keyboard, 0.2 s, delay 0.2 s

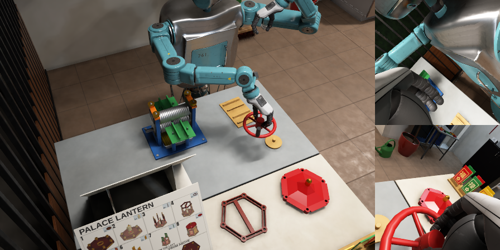R 303 1044 906, 2 100 4, 71 1 -70, 25, tips 16 25 124, 20 65 125, 4 65 126. L 338 874 1313, 0 100 0, 97 0 24, 38, tips 15 -20 124, 21 -74 125, 4 -73 125. Base. Camera 1246, 0 76 65, 100 0 0

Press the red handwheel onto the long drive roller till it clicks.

R> a41 r11 s14 i1 e3 l2 x15
